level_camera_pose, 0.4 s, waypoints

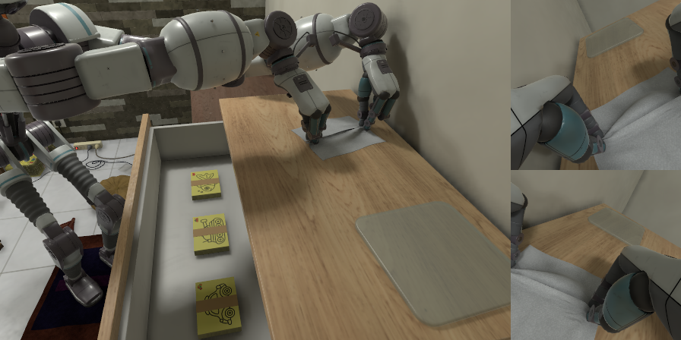R 145 406 653, 15 98 9, 43 2 -90, 0, tips 22 48 154, 25 66 155, 8 56 80. L 303 406 723, -8 100 -4, -42 1 91, 0, tips 22 -47 154, 25 -65 155, 9 -55 80. Camera 1377, 1 62 79, 100 -1 0
R536602413515598509543502410000t500500500i500500500m500500500 L576601431492600496458501591000t500500500i500500500m500500500

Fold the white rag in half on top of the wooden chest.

R537603413515598509543501410031t499474499i496529498m500498512 L576603431492600495458501591031t499525499i496471498m500501512
